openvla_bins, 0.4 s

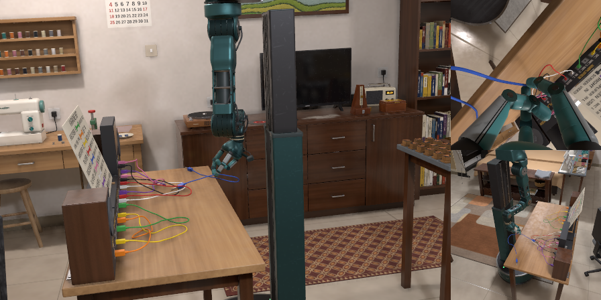R -33 95 2085, -55 82 -13, -69 -54 -49, 16, tips 0 29 106, 8 5 153, -9 5 153. Base. Camera 628, -5 -97 -23

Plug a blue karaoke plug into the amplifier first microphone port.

108 121 126 125 127 133 3 128 128 129 128 128 128 128 128 128 128 128 128
